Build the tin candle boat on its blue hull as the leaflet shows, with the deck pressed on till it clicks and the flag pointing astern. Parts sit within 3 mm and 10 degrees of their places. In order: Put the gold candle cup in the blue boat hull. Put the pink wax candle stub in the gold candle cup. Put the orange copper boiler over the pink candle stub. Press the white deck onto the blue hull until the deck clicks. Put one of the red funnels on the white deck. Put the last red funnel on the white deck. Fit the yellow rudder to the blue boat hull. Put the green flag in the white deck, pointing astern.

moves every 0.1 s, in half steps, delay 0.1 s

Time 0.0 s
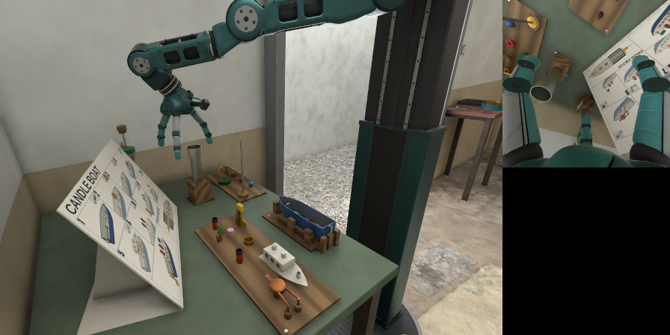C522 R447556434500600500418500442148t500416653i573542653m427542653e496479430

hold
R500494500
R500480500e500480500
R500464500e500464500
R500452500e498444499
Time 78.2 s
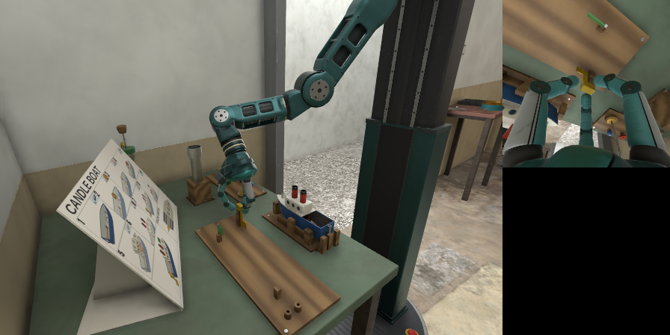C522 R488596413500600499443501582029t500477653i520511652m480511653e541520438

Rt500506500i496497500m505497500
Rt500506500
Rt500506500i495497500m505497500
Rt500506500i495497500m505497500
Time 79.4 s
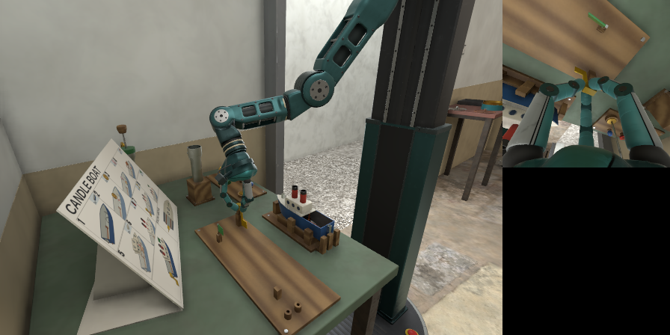C522 R488596413500600499443501582009t500489652i512507652m488507652e541520438

R499490502
R499478502t500511494
R499456502t500512493i482490489m519489488
R502440501i482490489
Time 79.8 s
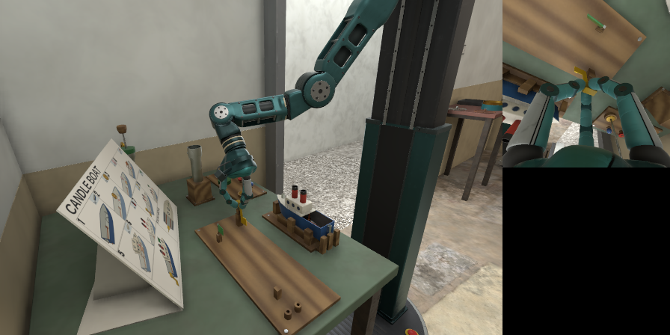C522 R488591413500600499443501582006t500492650i512507652m489507652e542521438

R507432498t500509495i481490488m520489487
R512432494t500507497i480490487m520489487
R528448484499502502500i480490487m521489487
R545468472498504503500i480490487m521489487
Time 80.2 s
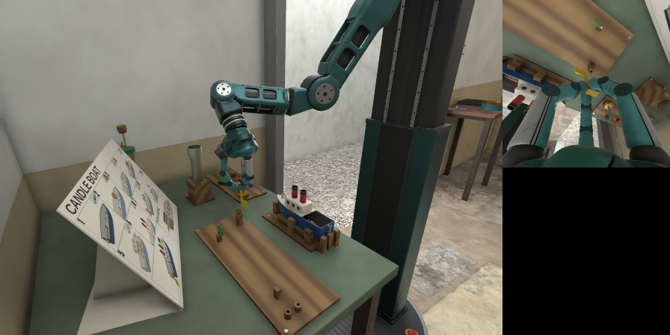C522 R491577412499600499443500582005t500494650i511507652m489507652e547523438

R568486462i480490487m521490487
R586496458498500499500i480491487m520490487
R599500461498498496500t500506496i480491487m521490487
R602500464499498494500i479491487m521491487
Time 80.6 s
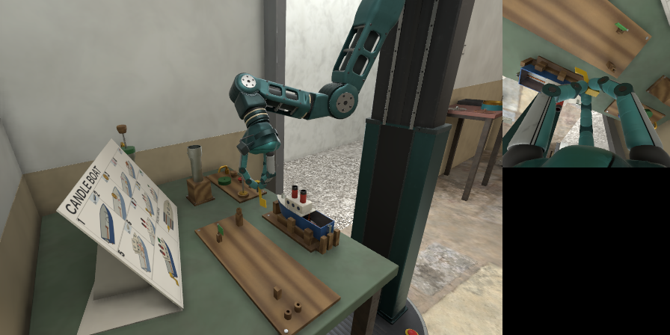C522 R508575404499600498444501583005t500494650i511507652m489507652e561529437

R601500462t500506497i480492487m521491487
R597500461498498496500i480492488m521491487
R595502460i480492487m521492487
R593504459i479493488m521492487
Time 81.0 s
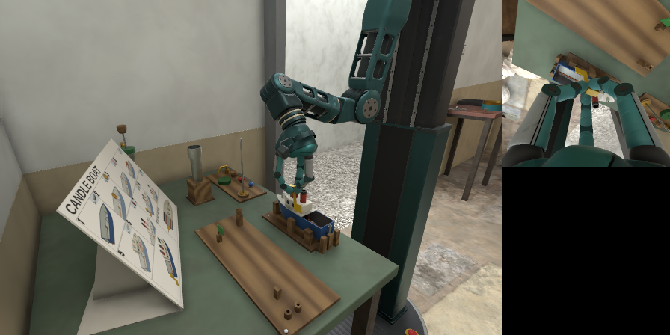C522 R529575396501600497443503582005t500494650i511507652m489507652e577533439

R587512461498502499500i479493488m521492487
R574524467497502498500i479493487m522492486
R554542476t500505497i479493487m522492486
R531554486i479493487m522493486
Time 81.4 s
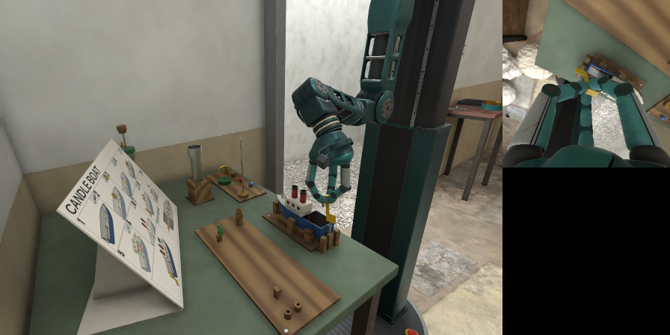C522 R545580388502600497444504583005t500494650i511507652m489506652e587534444

R512546494i479493488m522493487
R504530498t500505498i478494487m522493487
R500514500t500502499i481495489m519494489
Rt500500501i484496491m517496491
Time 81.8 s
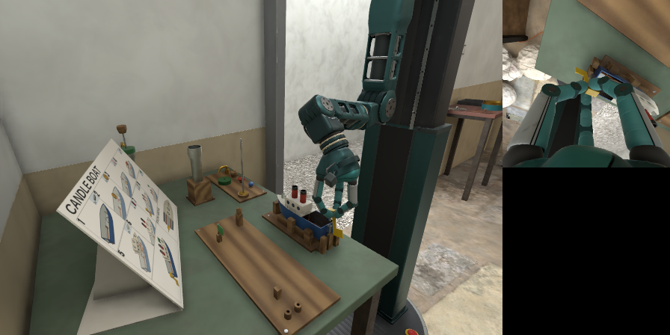C522 R547587388502600496444504582005t500493650i511507652m489506652e588534445

R500500500i483496491m517496491
R500500500i481495490m519495489
Rt500501499i481495490m519495489
Ri481495490m519495489
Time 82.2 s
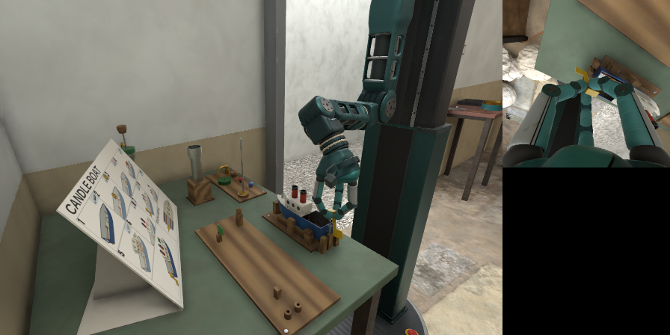C522 R547588388502600496444504582006t500492651i512507652m489506652e588534445

Ri482495490m519495490
Ri482496490m518496490
Ri482495490m518496490
Ri482496490m518496490
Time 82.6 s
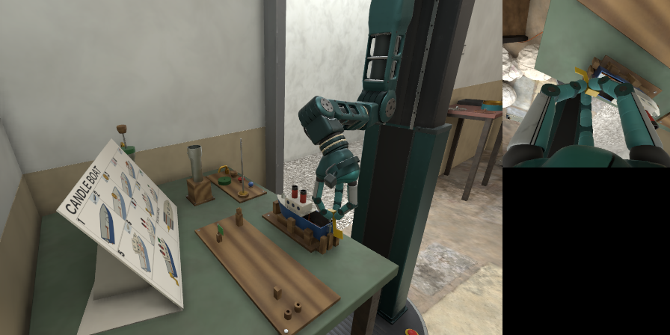C522 R547588388502600496444504582006t500492651i512507652m489506652e588534445

Ri482495490m519495490
R501502496505504504500i482495490m519495490
R503504492509510505500i482496491m519495490
R502506494i482496491m519495490
R500508500498502499500i482496491m519495490
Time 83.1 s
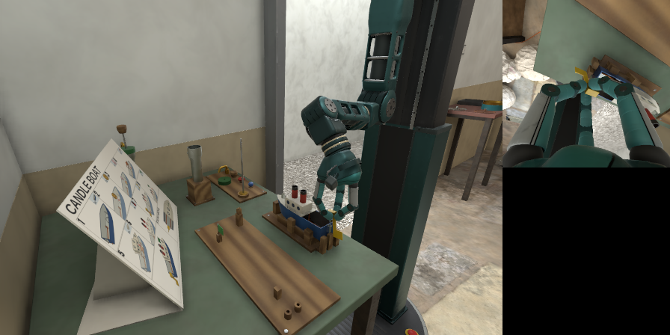C522 R548588387500600500447500585006t500492651i512507652m489506652e588534445

R496508505i482495490m519495490
R495506506i482495490m519495490
R496504505498500499500i482495490m519495490
R499504502i482495490m519495490
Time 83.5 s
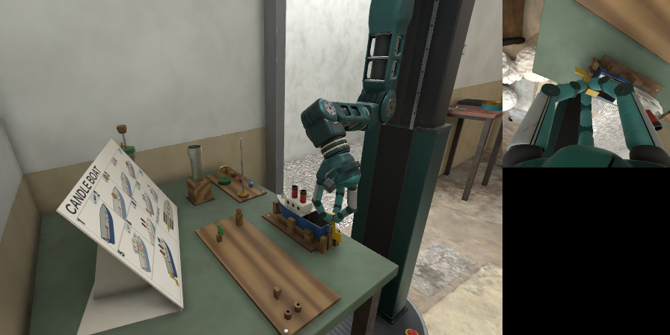C522 R547590388501600499447502585006t500492651i512507652m489506652e588534445

R500508500i482495490m519495490
R500510500i482495490m519495490
R500508500502500501500i482495490m519495490
R500510500i482495490m519495490
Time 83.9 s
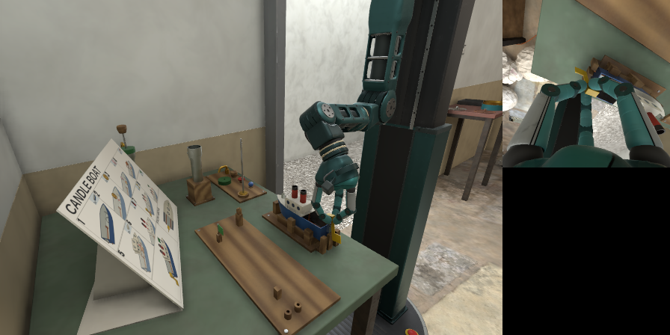C522 R547591388501600498447502585006t500492651i512507652m489506652e588534445

R501512498503500502500i482496491m519495490
R500510500i482496491m519495490
R500510500503500502500i482496490m518496490
R500512500t500502499i481495489m520495489
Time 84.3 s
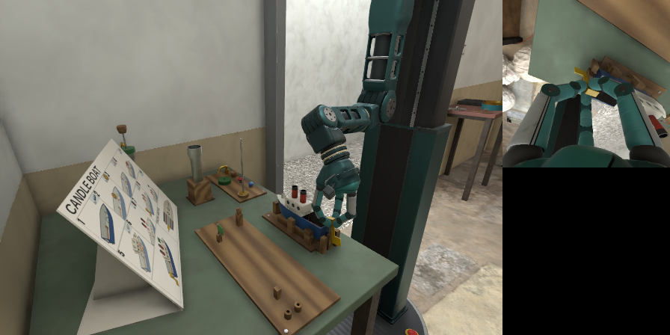C522 R547593387500600500447500585006t500492651i512507652m489506652e588534445

Rt500504498i480495488m521495488
Rt500505498i478494488m523494487
Ri478494488m523494487
Ri478494488m523494487
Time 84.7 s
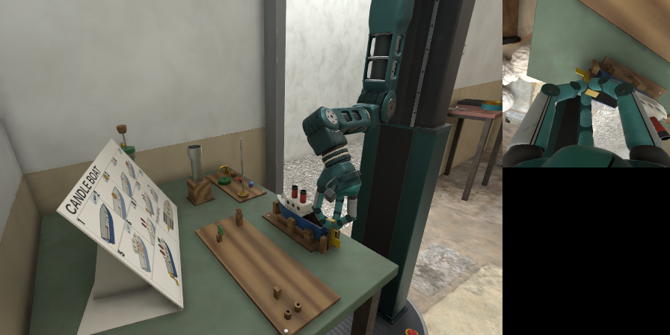C522 R547594387499600501447499585006t500492651i511507651m489506652e588534445

R500500500i478494488m523494487
Rt500504498i478494488m523494487
Ri478494487m523494487
Ri477494487m523494487
R500500500t500503498i477495487m523494486
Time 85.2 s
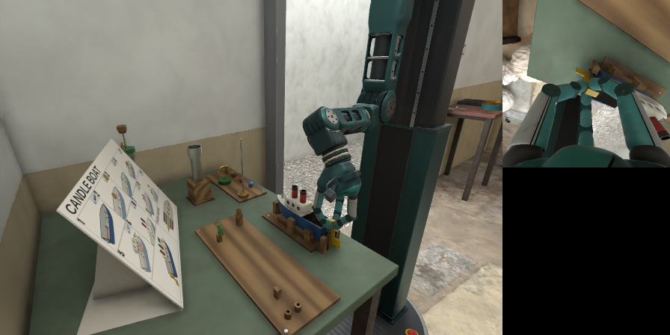C522 R547594387499600501447499585006t500492651i511507651m489506651e588534445

Ri477495487m523494486
Ri477495487m523495486
Rt500503499i477495487m523495487
Ri479493488m522493487
Rt500501499i489497495m511497495
Rt500500499i499500500m501500500
Rt500499500i501500500m499500500
Rt500498500i501501500m499501500
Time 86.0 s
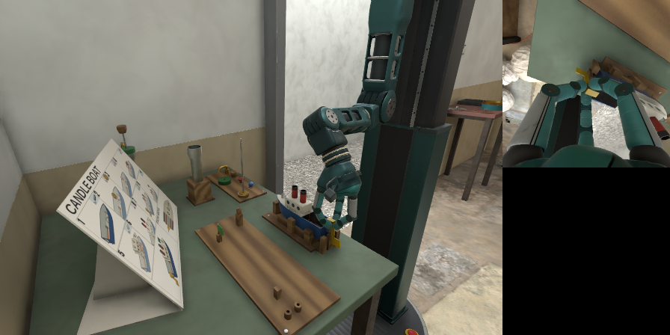C522 R547594387499600501447499585008t500492651i512507652m488507652e588534445

Rt500497500i502501499m499501499
Rt500496500i503501499m498501499
Rt500491501i507504500m494503500
Rt500491501
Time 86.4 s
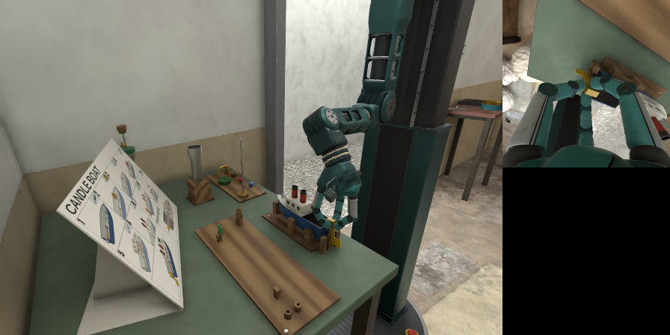C522 R547594387499600501447499585014t500488651i515509651m486508651e588534445

Rt500493501i503502501m497502501
Ri500500501
R499494502
R498488503
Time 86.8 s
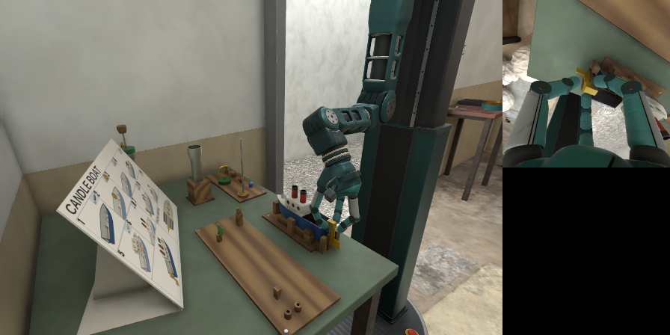C522 R547594387499600501447499585026t500480652i519511652m481511652e588534445

R492476504500504500500
R485464503500510500500
R463466504500522500500i499500500
R437478509500538500500
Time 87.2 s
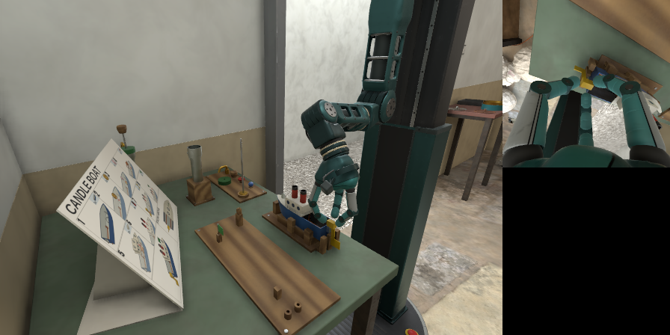C522 R545588388499600501452499588026t500479652i519511652m482511652e587534444

R414490512500552500500
R399498512500560500500
R392500514500566500500
R389500515500568500500
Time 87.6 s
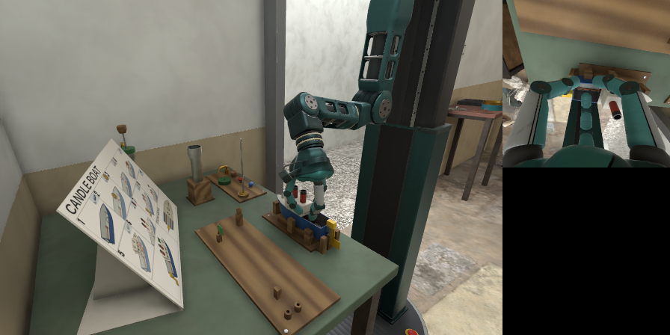C522 R525586390500600501490499599025t500479652i518510652m482511652e579533440

R390500513500566500500
R389500515499568502500
R389500515500568503500
R390502513500566503500
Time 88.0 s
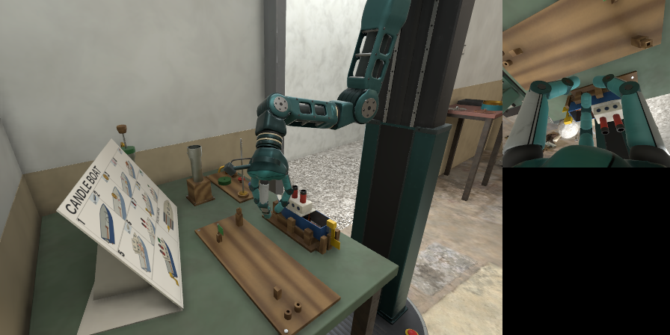C522 R502586394501600500539500592025t500479652i518510652m482511652e567531436

R396510512500564503500
R405522511500558503500
R427528509500544503500
R452526506500530503500
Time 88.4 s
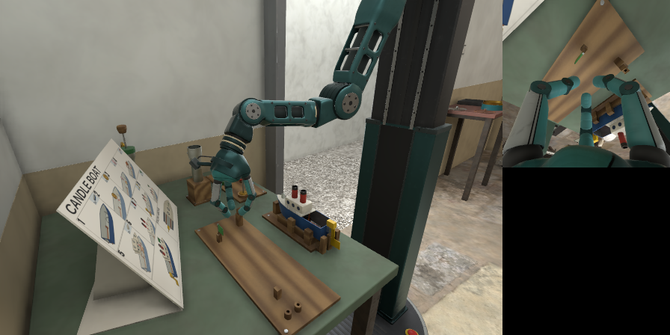C522 R480589396501600499575500566025t500479652i518510652m482511652e553526431

R476518501500516503500
hold
hold
hold
